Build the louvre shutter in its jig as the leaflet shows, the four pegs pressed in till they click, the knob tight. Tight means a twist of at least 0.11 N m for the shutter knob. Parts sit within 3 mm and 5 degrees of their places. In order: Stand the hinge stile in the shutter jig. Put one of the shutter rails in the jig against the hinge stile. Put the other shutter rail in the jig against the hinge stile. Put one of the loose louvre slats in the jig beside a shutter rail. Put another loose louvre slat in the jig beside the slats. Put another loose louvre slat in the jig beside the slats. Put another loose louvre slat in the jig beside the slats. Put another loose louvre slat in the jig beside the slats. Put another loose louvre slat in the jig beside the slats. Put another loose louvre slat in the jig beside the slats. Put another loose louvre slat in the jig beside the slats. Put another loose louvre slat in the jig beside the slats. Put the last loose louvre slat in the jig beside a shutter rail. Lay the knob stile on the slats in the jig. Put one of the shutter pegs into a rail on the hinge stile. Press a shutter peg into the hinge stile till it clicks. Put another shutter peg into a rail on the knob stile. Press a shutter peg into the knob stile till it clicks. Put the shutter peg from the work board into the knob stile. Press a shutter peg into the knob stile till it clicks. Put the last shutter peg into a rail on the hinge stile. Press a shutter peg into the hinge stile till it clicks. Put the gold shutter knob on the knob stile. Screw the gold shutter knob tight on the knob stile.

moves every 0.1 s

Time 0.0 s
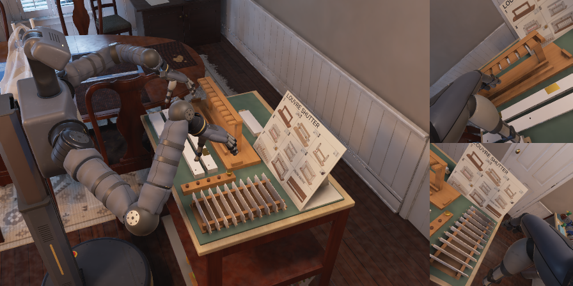C538 R495709500500600500591500542096t515488623i521606624m504606625r487607622l472604602e446715437 L458728613500600500409500458096t515512623i521394624m504394625r487393622l472396602e385703663

hold
Rm500498500
Ri498500500m500481499r500489501l500498501
Ri496500500m500456485r500458494l502476507
Ri495500500m502445462r502437467l506446496
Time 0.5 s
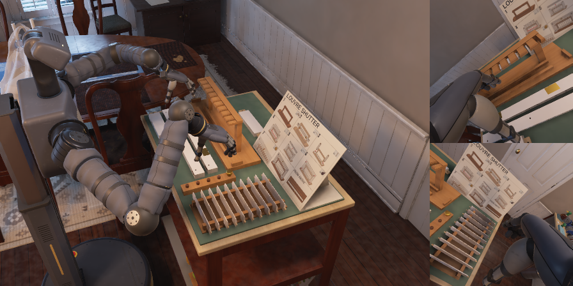C538 R495709500500600500591500542086t515488623i518605624m504573618r487578620l473590608e446715437 L458728613500600500409500458096t515512623i521394624m504394625r487393622l472396602e385703663

Rm502458456r503449447l507439468
Ri498500500m502482469r502476456l505461455
Rr501496479l501489465
Rm500499494l500501483
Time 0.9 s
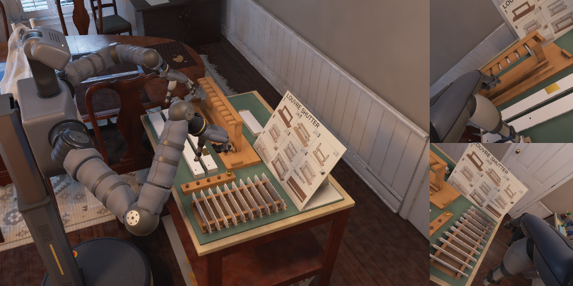C538 R495709500500600500591500542071t515488623i516605624m506544579r490539570l478539564e446715437 L458728613500600500409500458096t515512623i521394624m504394625r487393622l472396602e385703663

Rt500501500i500499500m500500495r500501495
R498504507501500500500t500509501i500491501l501500497e498498497 L495496506500501499500
R494512519503500500500t500513501i500488501e497498496 L488491514501501497500
R490519531505500501500t500515501i500485501 L480486525502501493500
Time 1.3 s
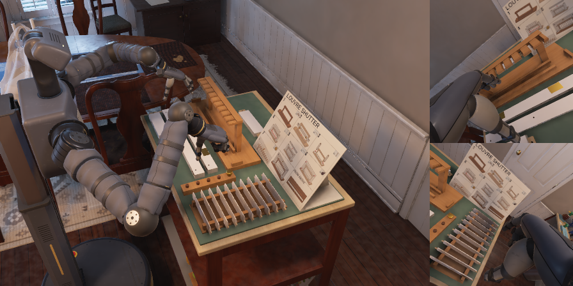C538 R493713506500600503591499542056t515498624i516595625m506544574r490540566l479539560e445714436 L455726617503600501409503459096t515512623i521394624m504394625r487393622l472396602e381703665

R487523540506499502500t500513500i500486500 L476483533503502490500
R487526545505499503500t500513500i500487500 L477482538504501488500
R488527545503500503500t500504500i500498500 L480481540505499487500
R490526545502500503500t500513499i500489499m500500498r500500499l500500498 L482480539506498488500
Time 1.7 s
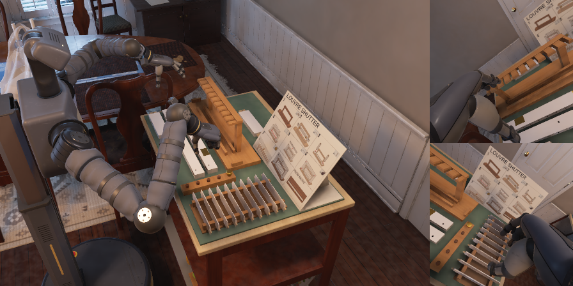C538 R487724525495599509590500543038t515510624i516583625m506544574r490540566l479539560e450721444 L445718634521597508411523460096t515512623i521394624m504394625r487393622l472396602e361703674

R490525545502500503500t500503500i500496500m500499500r500499500l500500499 L483480538506497490500e455494510
R490525546501501502500t500503500r500500501 L483480538504496493500
R490525547500501502500t500508499i500492499m501500500r500500499 L481480538502496496500
R490524547499500503500t499500500i500501500m500501500r500501500l500500501 L481483532501497498500
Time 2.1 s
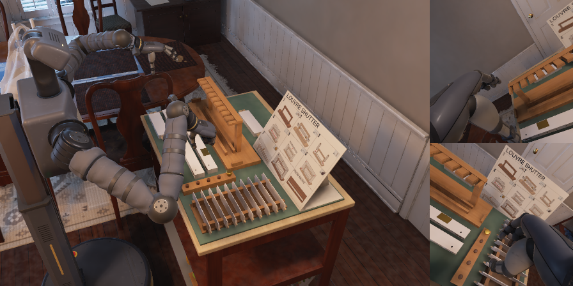C538 R483735545491599510591504542024t515519624i516573625m506543574r490540566l479539559e456729460 L438709650530594515416533457096t515512623i521394624m504394625r487393622l472396602e343701677

R491524547499500503500t500499500 L484488524501498499500
R491524547498501502500m500500501r500500501 L490493514
R492524547498501502500
R493524547497501502500
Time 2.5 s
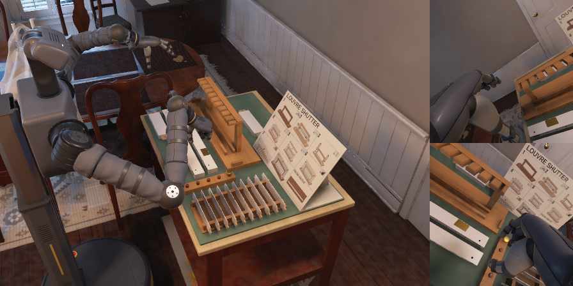C538 R479745565487599506591509541030t515516624i516578625m506544575r490540566l478539560e460734479 L434706655530594516417534456096t515512623i521394624m504394625r487393622l472396602e335700677

R493525547497501502500
R492525547497500501500
R492525547497500501500
R492525547497501500500
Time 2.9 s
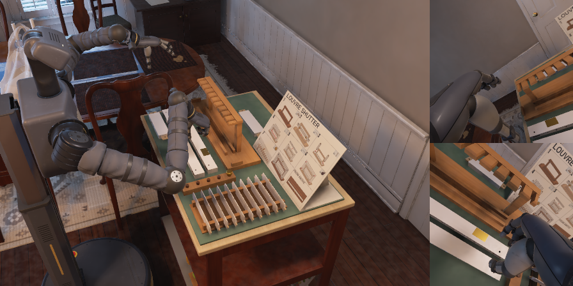C538 R475756586485599501591514540030t515515624i516578625m506544575r490540566l478539560e459738498 L434706655530594516417534456096t515512623i521394624m504394625r487393622l472396602e335700677

R493526547497501500500e495498541
R493527547497501500500e497490538
R494527546498501499500e494492539
R494527545498500498500e488498540
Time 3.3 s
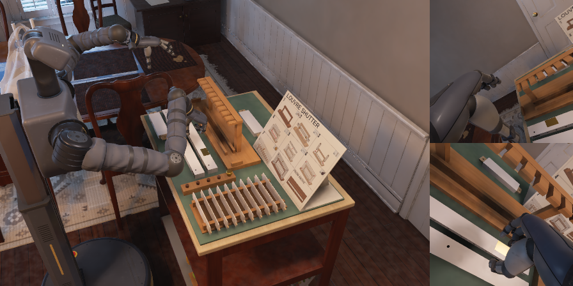C538 R472767603485599497591515538030t515515624i516578625m506544575r490540566l478539560e456735517 L434707655530594516417534456096t515512623i521394624m504394625r487393622l472396602e335700677

R494528544499500498500e483501541
R494527538500501498500e485497535
R495523529500501499500e491490526
R498514517500501500500e497488516
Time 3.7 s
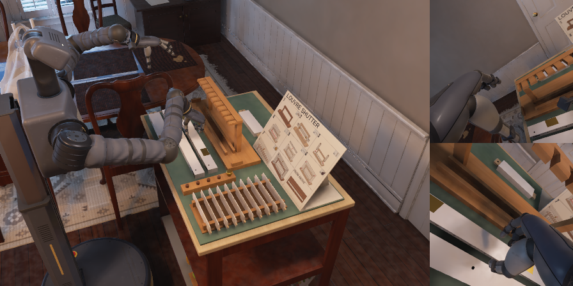C538 R469779621487599494592514537030t515515624i516578625m506544575r490540566l478539560e450733532 L434706655530594516417534456096t515512623i521394624m504394625r487393622l472396602e335700677

R500505506
hold
hold
R500501500
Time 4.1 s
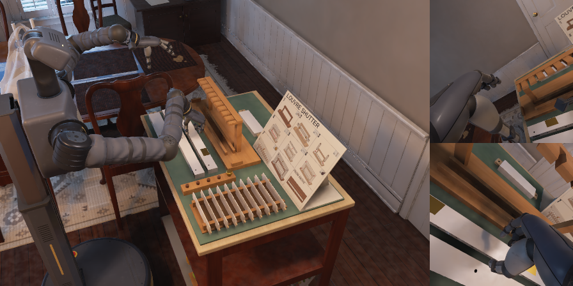C538 R469779621487599495592514537030t515515624i516578625m506544575r490540566l478539560e450732533 L434706655530594516417534456096t515512623i521394624m504394625r487393622l472396602e335700677

R500506501e501498499
R499511501501500499500e502497500
R500513500e502497499
R500514500e501498500
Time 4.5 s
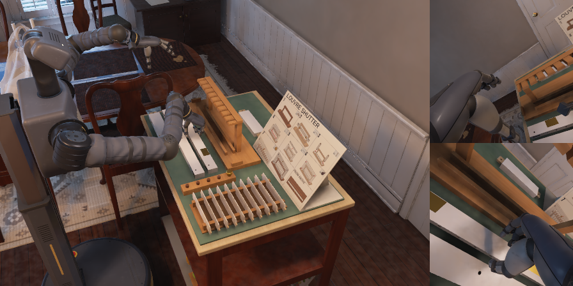C538 R469784622488599496592513537030t515515624i516578625m506544575r490540566l478539560e451731533 L434706655530594516417534456096t515512623i521394624m504394625r487393622l472396602e335700677

R500511500e501498500
R500507500i499500500e501498500
R499504500
hold
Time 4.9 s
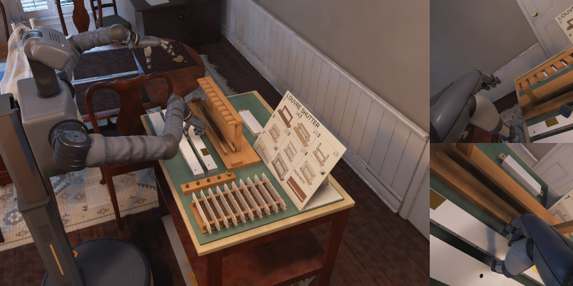C538 R469787622488599496592513537029t515517624i515579625m506544575r490540566l478539560e451730533 L434707655530594516417534456096t515512623i521394624m504394625r487393622l472396602e335700677

Rt499497500
hold
Rt500503500i501496500
Ri500495500
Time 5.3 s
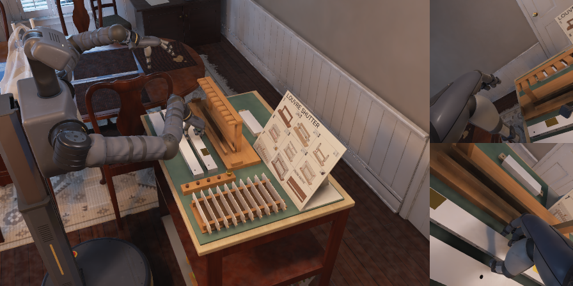C538 R469787622488599496592513537028t515517624i515578625m506544575r490540566l478539560e451730533 L434706655530594516417534456096t515512623i521394624m504394625r487393622l472396602e335700677

Rt500504500i501500500
Rt500504500i500501500
Ri500502500
Rt500499500
Rt501511498i501487498m500500498r500500498l500500499
Rt502525494i503473494m500500497r500500497l501500497
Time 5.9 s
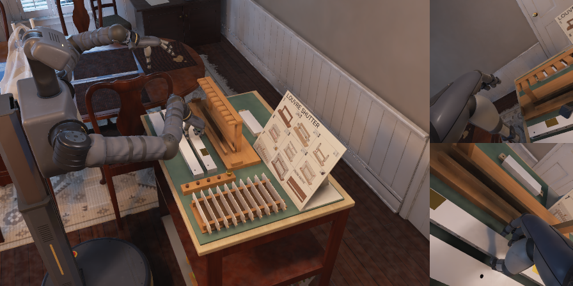C538 R469787622488599496592513537024t515520624i515576625m506544574r490540566l478539560e451730533 L434706655530594516417534456096t515512623i521394624m504394625r487393622l472396602e335700677

Rt503535488i504465488m500500497
Rm500500497r500500497l501501497
Rt504537487i506465488m500500497r500500497l501500497
Rt504536487m500500497r500500497
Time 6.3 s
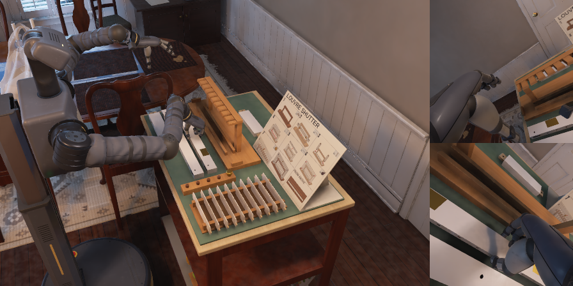C538 R469787622488599496592513537021t515522624i514574625m507544570r490540562l479540556e451730533 L434706655530594516417534456096t515512623i521394624m504394625r487393622l472396602e335700677

Rm500500497r500500497l500500498
R500497500m500500497r500500497l500500498
R500493500e504491500
R500487500m500500497r500501498l500501498e507484500
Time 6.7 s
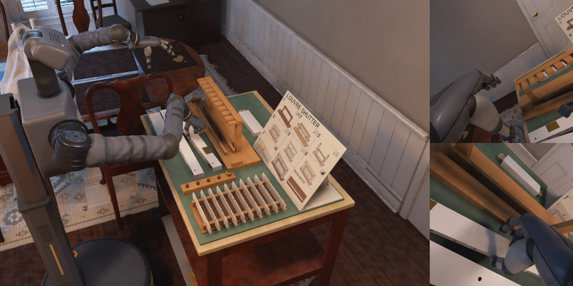C538 R469786622488599495592513536021t516523624i524574626m507544567r490540559l479540553e452729533 L434707655530594516417534456096t515512623i521394624m504394625r487393622l472396602e335700677

R500482500e506486499
R500477499500499501500t505535487i496464486m500500497r500501498e506486499
R500474499
R499482500t506535487m500501499r499501499l500501499
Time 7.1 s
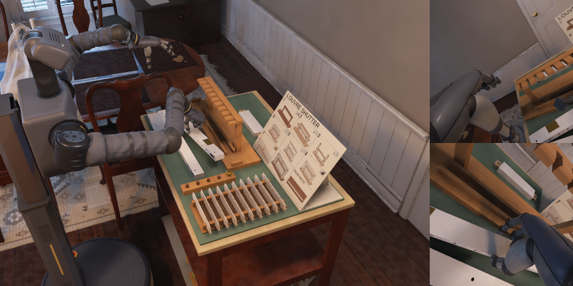C538 R469777622487599495592513537021t516523624i525574626m507544563r490541557l479541552e454723533 L434707655530594516417534456096t515512623i521394624m504394625r487393622l472396602e335700677

hold
hold
Rt506536487r500502499
hold
R500496499t507536486i496463485e500497499 L499496499e499495500
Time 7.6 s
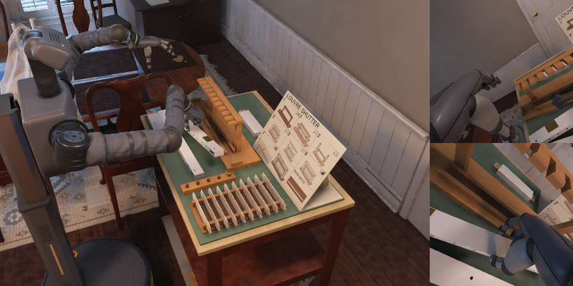C538 R469776622487599495592514537021t517523624i525574626m507545563r490543556l478542551e454722533 L434707655530594516417534456096t515512623i521394624m504394625r487393622l472396602e335700677

R500490499e500491499 L499491499e499490500
R500484499t508536486i498464486e500485500 L500485500e500484500
R500479500i505466488e500480500 L500480500e500479500
R500474500t502536487e501476500 L500475499e501477500
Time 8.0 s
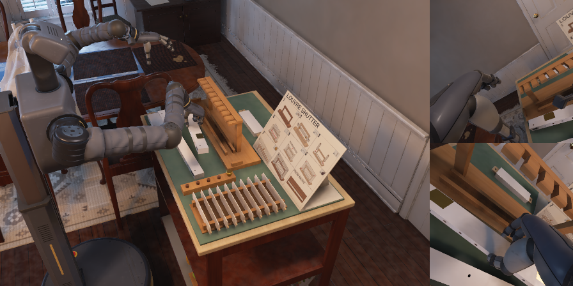C538 R469769622487599495592514537021t522523624i514574625m507545563r490543556l478542551e454716533 L434700655530594516417534456096t515512623i521394624m504394625r487393622l472396602e335693677

R500471500e501475500 L499472499e502477500
R500473499t499535487e501477500 L499474500e502478500
R500478500e500479500 L500479500e501479500
R500480500e500480500 L500480500e500480500
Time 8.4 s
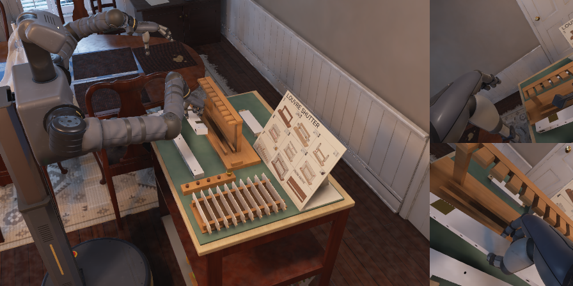C538 R469758622487599495592514537021t523523624i514574625m507545563r490543556l478542551e455706533 L434689655530594516417534456096t515512623i521394624m504394625r487393622l472396602e336684677

R500480500t497535487i506466488e500480500 L500481500e500480500
R500479499e500480500 L500480499e500480500
R499478499e500479500 L499478499e500479500
R499478500e500478500 L499478499e500478500
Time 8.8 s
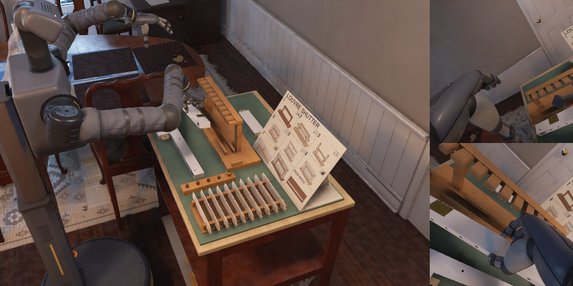C538 R469750622487599495592514537021t521523624i514574625m507545563r490543556l478542551e454697533 L434680655530594516417534456096t515512623i521394624m504394625r487393622l472396602e336675677

R500479500t498535487i506465488e500479500 L499480500e500479500
R500479500e500479500 L500480500e500480500
R500478500e500479500 L500479500e500479500
R500478499t498534487i506464487e500479500 L500479499e500478500
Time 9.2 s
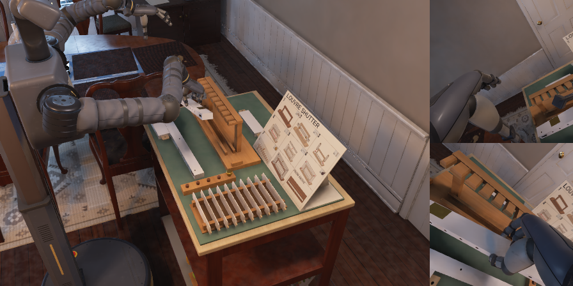C538 R469741622487599495592514537021t518524624i514575625m507545563r490543556l478542551e454688533 L434672655530594516417534456096t515512623i521394624m504394625r487393622l472396602e336666677

R500480499e500479500 L500480499e499479500
R499484499e499481500 L499484499e498480500
R499490500e499489500 L499491499e498487500
Rt514532488i491465485e500496500
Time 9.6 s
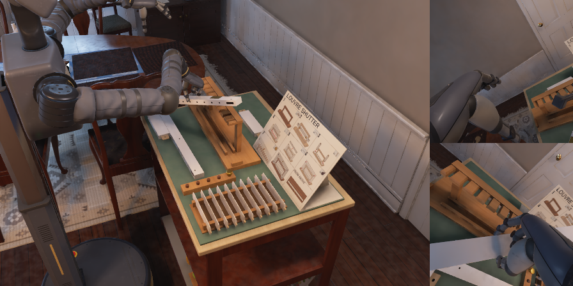C538 R469734622487599495592514537016t504527622i530571626m507545563r490543556l478542551e454681533 L434665655530594516417534456096t515512623i521394624m504394625r487393622l472396602e335658677

Rt520532488i491465485 L500499500
hold
Rt520534487i498464485
R500498499t511536486i503466487
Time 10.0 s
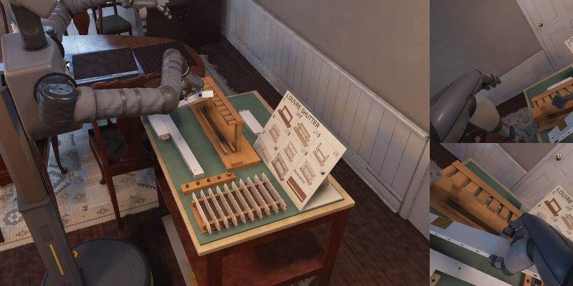C538 R469734622487599495592514537021t523522624i514572625m507545563r490543556l478542551e454681533 L434665655530594516417534456096t515512623i521394624m504394625r487393622l472396602e335658677

Rt500537486i506468489
Rt494535487 Lr500504501
Li501500500m501500500r500524499l501512505
Rt494535487i504466487 Li502500500m502500500r501558481l504543504
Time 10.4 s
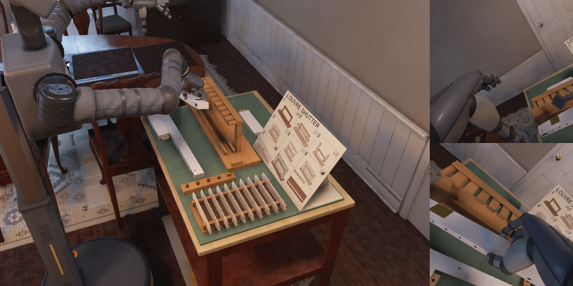C538 R469734622487599495592514537021t523523624i517574626m507545563r490543556l478542551e454681533 L434665655530594516417534456096t515512623i521394624m504394625r488401623l472398604e335658677

Li502500500r502560455l507563481
Lr503538450l506550456
Ri500463486 Ll503523457
Ll500502475
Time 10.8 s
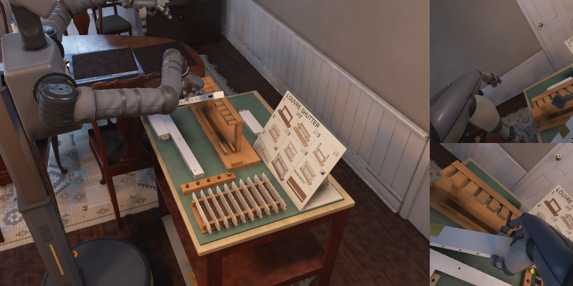C538 R469734622487599495592514537021t515524624i521574626m507545563r490543556l478542551e454681533 L434665655530594516417534456096t515512623i523394624m506394625r490460572l479463569e335658677

Rt507534487 Ll500500494
R500499500500499499500 Lt500495501i501509501m500506500r500500496l500499496
R499499500497495498500 Lt500488501i501515501m500512500
R499498500494490497500 Li500514500m500512500
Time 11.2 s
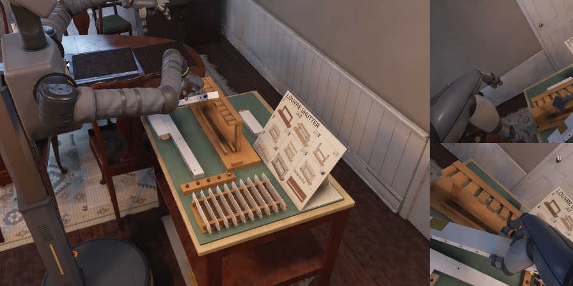C538 R469734622488599495591513538021t519523624i518574626m507545563r490543556l478542551e454680533 L434665655530594516417534456096t515509624i524400625m506397625r490460568l478462561e335658677

R499498501492487497500 Lt500487500i500511500m500512500
R500499501491485497500 Lt500487500i500512500m500512500
R499499500491484498500 Lt500486500i500513500m500512500
R499500499490484498500 Lt500487500i500512500m500512500
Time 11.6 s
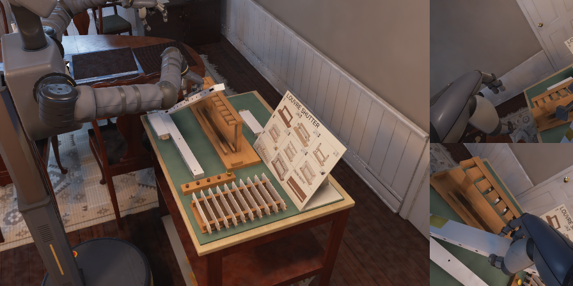C538 R469734622496598479581516557021t519523624i518574626m507545563r490543556l478542551e453678536 L434665655530594516417534456058t515491624i524420625m506415625r490460566l478461559e335658677

R500500499490484498500 Lt500489500i500505500m500512500
R500499499491484499500 Lt500497500i500504500m500505500
R499499499491483500500 Lt500498500m500504500
R499500499490483500500 Lt500501500i500501500m500501500
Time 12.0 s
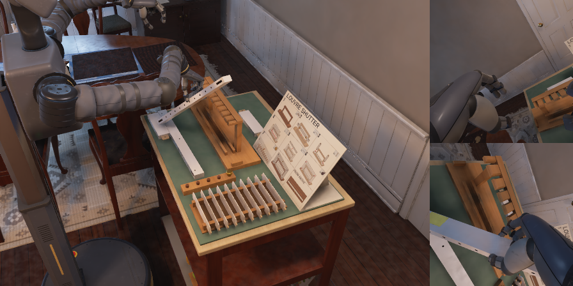C538 R470734621505593465565524572021t520523624i518574626m507545563r490543556l478542551e452676539 L434665655530594516417534456042t515482624i524426625m506425625r490460566l478461559e335658677

R499500499490484499500t501535487i502464486 Lt500492499i500504499m500505499r500499498l501500499
R499500498491484499500e497494507 Lt500497500i500501500m501501500r500499500l501500500
R500500497491483500500 Lt500492499i500504500m500504499r500500499
R499500497491483500500 Lt500502500i500498500m500499500r500500501l500500501
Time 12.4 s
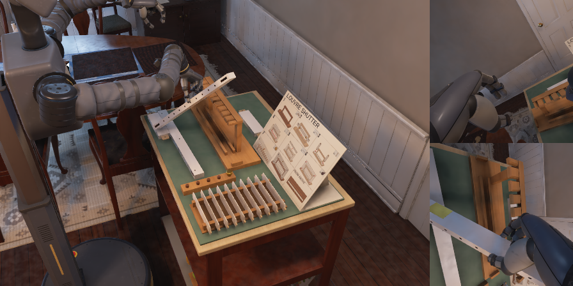C538 R470734620516587454546535582021t521523624i514574625m507545563r490543556l478542551e450674542 L434665655530594516417534456034t515477624i524429625m506428625r490460566l479461559e335658677

R499500497491484499500
R499500497491483499500t499535487i506465487
R499500497491483499500
R498500497492483499500t497534487
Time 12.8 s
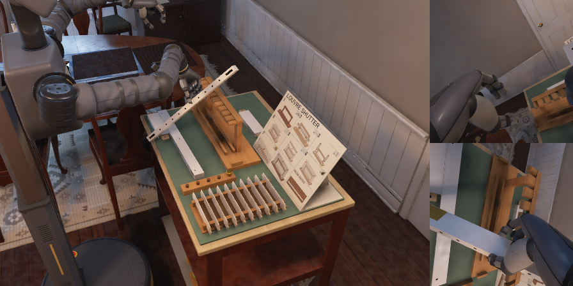C538 R470734618530580448525546585021t519523624i523574626m507545563r490543556l478542551e449673543 L434665655530594516417534456037t515479624i524427625m506427625r490460566l479461560e335658677

R498500496492483499500t500534487i497464485
R498500495492483498500t508534488i495463485
R498500496492483498500t513533488
R498500496492483498500e500504498
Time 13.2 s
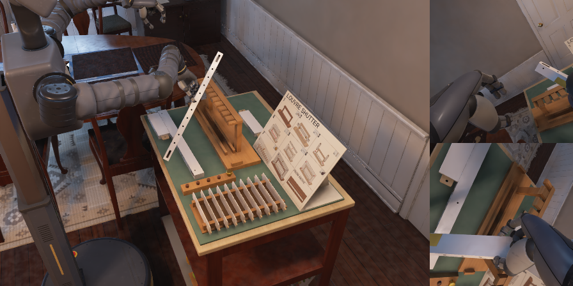C538 R470735616545573449505556583021t512523624i517574625m507545563r490543556l478542551e449673543 L434665655530594516417534456037t515479624i524427625m506427625r490460566l479461560e335658677

R498500495493483497500t512535487i504465487
R498500495493483497500t504536486i506466488
R498500495493483496500t501536487
R498500494493483496500t497535487e503507494
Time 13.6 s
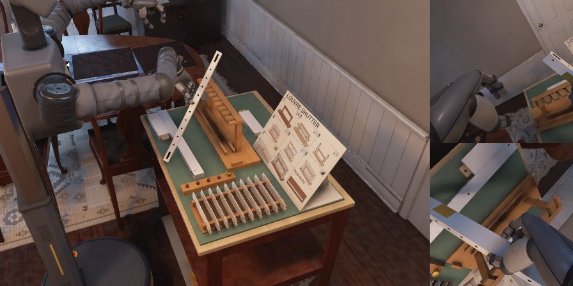C538 R470735615562565455487564575021t524523624i514573625m507545563r490543556l478542551e450674542 L434665655530594516417534456037t515479624i524427625m506427625r490460566l479461560e335658677

R498500494493483495500e503508493
R497500494493484495500e503508492
R498500494493484494500t496534487i506465487e503507493
R498501494493483494500e503507493
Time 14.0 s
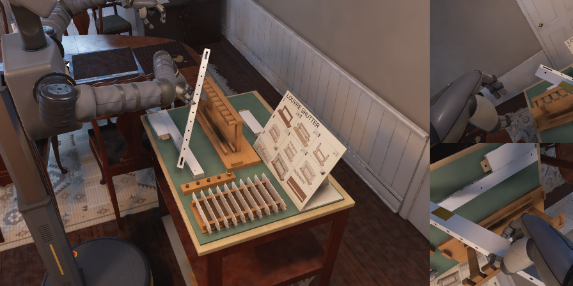C538 R470735613576555466475573563021t522523624i516574625m507545563r490543556l478542551e452677539 L434665655530594516417534456037t515479624i524427625m506427625r490460566l479461560e335658677

R498501494493483493500e502510493
R497502494492484493500e502509491 L502503497
R497501494492484493500t508533488i495464485e501511492 L507510489498501502500
R498501494493485492500t512533488i495463485e502510490 L513518481495502504500
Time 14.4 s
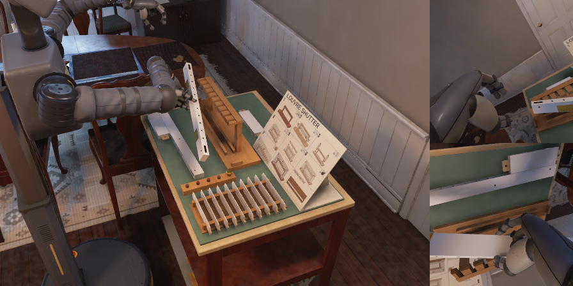C538 R469735611588544482469582547019t510525623i525574626m507545563r490543556l478542551e453681535 L435667653529595514416533456037t515479624i524427625m506427625r490460566l479461560e337658677

R499502493493485492500e501513490 L519526475493502506500
R499502494492485492500t512534488i500464486e502509491 L523531471492503507500
R499502494492485492500 L524533470493503508500
R499501494492485491500t497535487i506466487 L524533471494502508500
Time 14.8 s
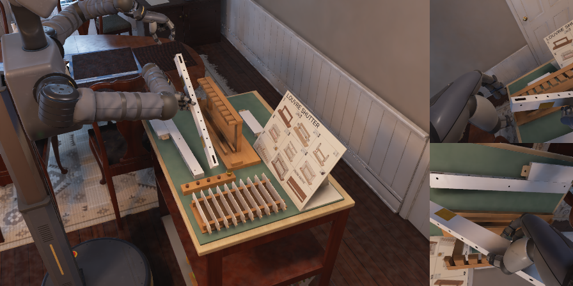C538 R469735609595531499470590531021t524523624i514574625m507545563r490543556l478542551e454685531 L444680641520598503412519457037t515479624i524427625m506427625r490460566l479461560e351662676

R498501494492485491500 L523533472495502507500
R498503493492486491500t495534487i506465487 L523534471496502506500
R498503493491486491500 L523533470498502506500
R499502494491486490500 L524533470499501506500e537509484
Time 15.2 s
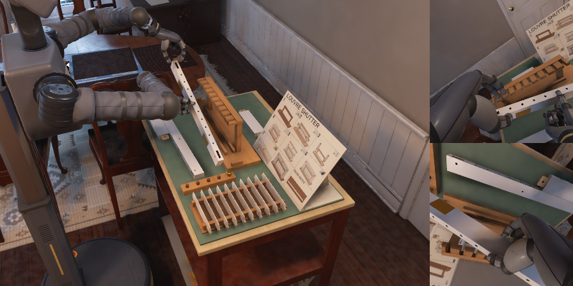C538 R468736607597519517478597514021t522524624i514574625m507545563r490543556l478542551e456683529 L454694629509600496409507459037t515479624i524427625m506427625r490460566l479461560e367668671

R500502494491486490500t496534487 L525532470500501504500
R500503493492487491500 L524531469501501503500
R499503494494490493500 L523531468502501503500
R499502496496493495500 L523531468503501502500
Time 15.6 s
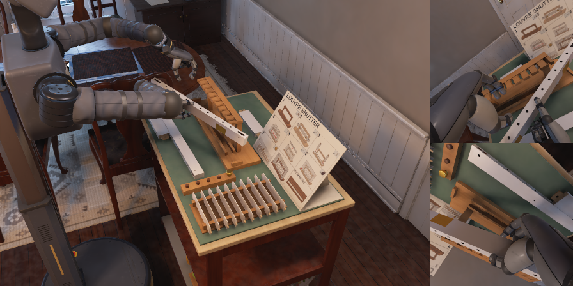C538 R468737605594509534490600500021t517524624i514575625m507545563r490543556l478542551e457681527 L465708616503600497408501460037t515479624i524427625m506427625r490460566l479461560e383673663

R499500498498496497500 L523531468503501501500
L521531471502501501500
Rt499533488i506463487 L515527478501501502500
L509521487500501502500e510506488
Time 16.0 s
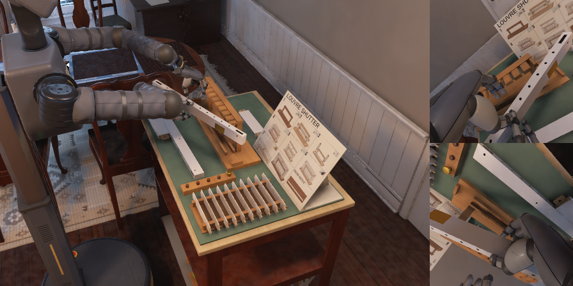C538 R468737605592507537493600498021t517524624i515575625m507545563r490543556l478542551e458680527 L474722604499600500408500462037t515479624i524427625m506427625r490460566l479461560e394680652

L504511495
hold
R499500500t509532488i499463485
hold
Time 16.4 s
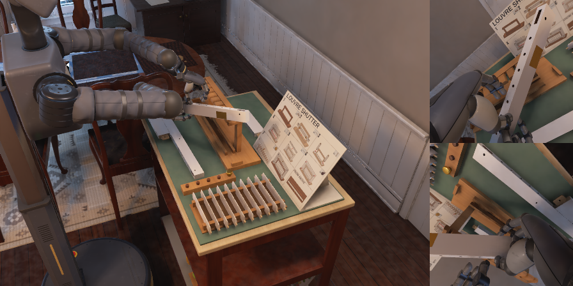C538 R468737605593507537493600498019t507525623i521575626m507545563r490543556l478542551e458680527 L475724603499600500407499462037t515479624i524427625m506427625r490460566l479461560e395680651

Rt513532488
hold
L499500501499496499500
L498501503497490498500
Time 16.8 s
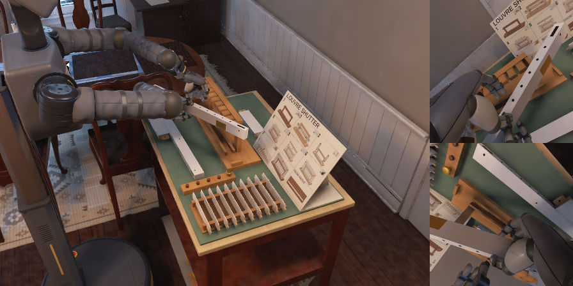C538 R468737605593507537493600498021t517523624i518574625m507545563r490543556l478542551e458680527 L475724603499600500408499460037t515479624i524427625m506427625r490460566l479461560e395680651

Ri503464486 L498502504497487498500
L498502504497486498500
L498501503497485497500
L499501503497485497500
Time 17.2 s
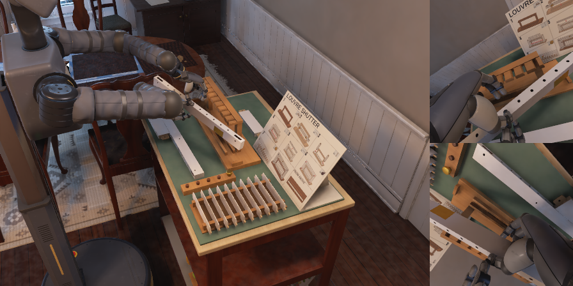C538 R468737605593507537493600498021t521523624i514574625m507545563r490543556l478542551e458680527 L475725604504600495419500442037t515479624i524427625m506427625r490460566l479461560e395683650

Rt498534487i506465487 L498502503497486498500
L498502503497486498500
L498501504497486497500
Rt503534487i490465485 L498501504497486497500e501503497
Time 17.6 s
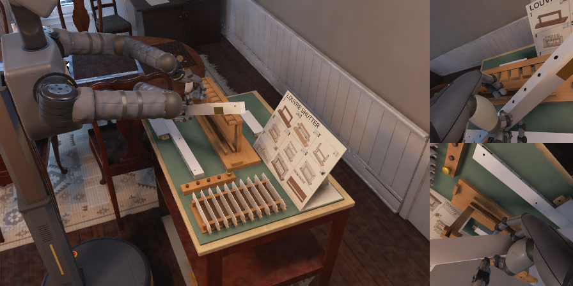C538 R468737605593508537493600498014t507528622i536570625m507545563r490543556l478542551e458680527 L474726606509599491433500426037t515479624i524427625m506427625r490460566l479461560e395686648

Rt516530489i484466485 L498502503497485497500e502503496
Rt524527490i488464484 L498502503497485498500
Rt524532488i499464486 L499503502498490499500
Rt509535486i502465487 L500504499499496499500
